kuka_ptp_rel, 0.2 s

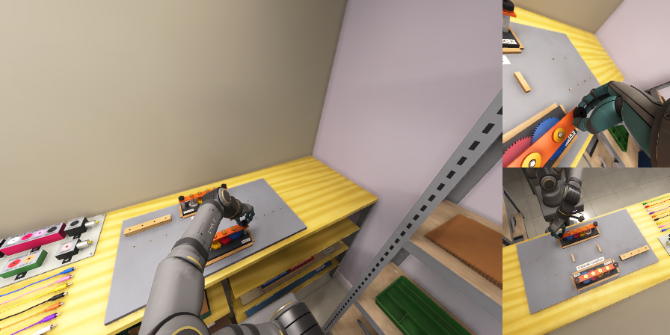R joints 89 -50 78 121 20 55 57, 411 -31 100, 0 1 -100, 27 -96 -1, 17, tips 13 23 104, 20 54 105, 5 53 106. Torso joints 508. Base. Camera 19 122 625, 76 -35 -55, -42 -91 0

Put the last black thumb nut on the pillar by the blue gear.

PTP_REL {A1 11.41, A2 -6.01, A3 3.84, A4 -11.06, A5 2.61, A6 17.60, A7 17.70}
GRIP(2.6)
